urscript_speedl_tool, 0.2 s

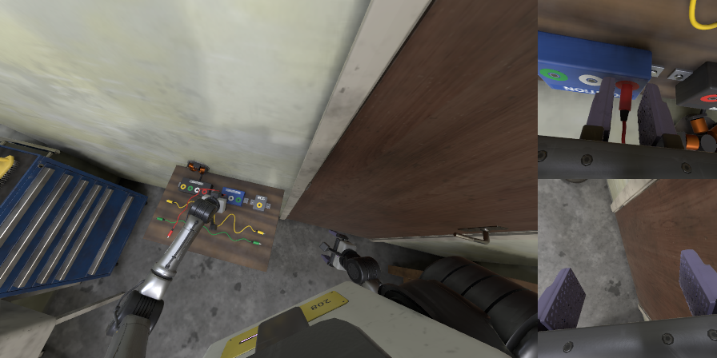R 249 773 -5, -26 87 41, 30 -33 89, 94. L -216 799 196, 12 87 48, -97 0 24, 26. Base. Camera 856, 0 94 34, 100 0 0

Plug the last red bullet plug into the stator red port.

speedl(in_tool([0.000, 0.000, 0.000, 0.00, 0.00, 0.00]), a=5) # right
rq_move(0) # right
speedl(in_tool([0.017, 0.001, -0.074, -0.01, 0.05, 0.01]), a=5) # left
rq_move(184) # left
set_base([0.000, 0.000, 0.00])
